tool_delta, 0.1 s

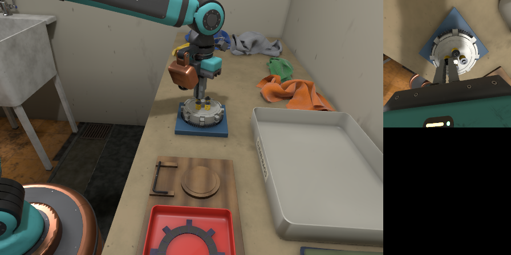R 37 366 651, 0 100 0, 81 0 -59, 8. Camera 460, 2 61 79, 100 -4 0

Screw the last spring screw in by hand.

R500500500500500533492
